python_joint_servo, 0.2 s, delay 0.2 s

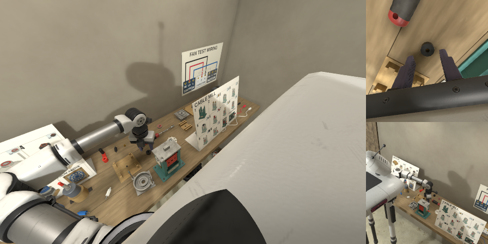R joints -38 93 94 119 90 85 -38, 639 -155 53, 1 0 -100, -67 -74 -1, 44. Torso joints 661. Base. Camera 232 -54 607, 54 -48 -69, -66 -75 0
arm.servo_j([-0.662, 1.623, 1.643, 2.075, 1.567, 1.483, -0.672])
arm.gripper.move(0.044)
torso.move(0.661)
base.move(0.000, 0.000, 0.000)

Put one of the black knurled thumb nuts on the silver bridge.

arm.servo_j([-0.659, 1.614, 1.660, 2.072, 1.583, 1.473, -0.677])
